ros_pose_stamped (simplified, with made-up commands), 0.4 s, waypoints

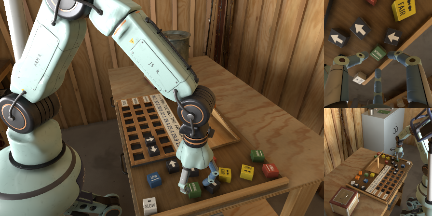R 381 -255 72, 0 1 -100, 14 -99 0, 51, tips 0 -34 147, 29 17 147, -29 17 147. Base. Camera 200 -645 586, 21 82 -53, 96 -27 -4
pose: {position: {x: 0.3807, y: -0.2547, z: 0.0716}, orientation: {x: -0.997, y: -0.073, z: -0.002, w: 0.002}}
gripper: {position: 0.0514}
thumb: {thumb_x: 0.0000, thumb_y: -0.0336, thumb_z: 0.1468}
index: {index_x: 0.0291, index_y: 0.0172, index_z: 0.1467}
middle: {middle_x: -0.0291, middle_y: 0.0169, middle_z: 0.1466}
base: {forward: 0.0000, left: 0.0000, turn_left: 0.000}

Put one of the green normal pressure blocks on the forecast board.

pose: {position: {x: 0.3799, y: -0.2546, z: 0.0472}, orientation: {x: -0.997, y: -0.078, z: -0.003, w: 0.001}}
gripper: {position: 0.0515}
thumb: {thumb_x: 0.0000, thumb_y: -0.0337, thumb_z: 0.1468}
index: {index_x: 0.0291, index_y: 0.0173, index_z: 0.1466}
middle: {middle_x: -0.0292, middle_y: 0.0169, middle_z: 0.1465}
base: {forward: -0.0002, left: 0.0000, turn_left: 0.000}
